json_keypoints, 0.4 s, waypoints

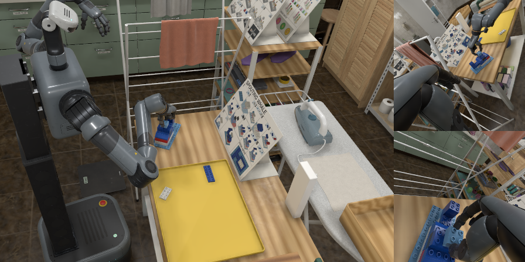R 469 -36 917, 0 1 -100, 83 56 0, 14, tips 16 25 123, 25 66 125, 6 45 63, -14 43 57. L 280 410 1204, 0 0 -100, -66 75 0, 96, tips 17 13 122, 29 -106 123, 6 -107 125, -18 -107 121. Base. Camera -72 -1281 2129, 37 63 -68, 89 -44 7
{"right": {"points": [469.5, -36.4, 1037.5, 455.5, -45.0, 917.4, 483.4, -26.0, 917.5], "thumb": [15.9, 25.2, 123.2], "index": [25.3, 66.4, 124.7], "middle": [5.6, 44.6, 63.4], "ring": [-13.5, 42.6, 56.6]}, "left": {"points": [279.1, 410.4, 1324.3, 241.3, 453.8, 1204.1, 318.0, 366.8, 1204.5], "thumb": [16.9, 12.7, 121.9], "index": [29.1, -106.0, 123.5], "middle": [5.6, -106.9, 124.6], "ring": [-18.0, -107.0, 121.0]}, "base": [0.0, 0.0, 0.000]}

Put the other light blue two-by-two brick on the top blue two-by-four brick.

{"right": {"points": [469.8, -35.9, 1029.9, 461.3, -40.7, 909.9, 478.3, -29.2, 910.0], "thumb": [19.8, 44.5, 118.1], "index": [23.3, 47.6, 118.4], "middle": [5.6, 44.6, 63.3], "ring": [-13.4, 42.6, 56.6]}, "left": {"points": [279.2, 410.4, 1324.3, 241.4, 453.9, 1204.1, 318.1, 366.8, 1204.5]}}
